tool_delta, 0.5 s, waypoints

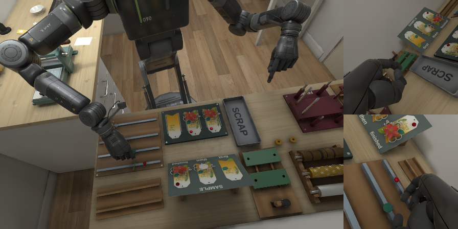R -247 715 245, 3 100 -3, 63 -4 -78, 13, tips 18 27 106, 17 67 108, 6 44 74, -10 41 66, -21 39 60. L 357 585 515, -9 96 -26, 29 28 92, 0, tips 33 -78 94, 29 -110 122, 6 -40 64, -10 -38 59, -22 -38 55. Base. Camera 747, -8 86 50, 100 9 0

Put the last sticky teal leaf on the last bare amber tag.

R513501528500500502501t500500500i500500500m500500500r500500500l500500500 L500500500t500500500i500500500m500500500r500500500l500500500 B500500500
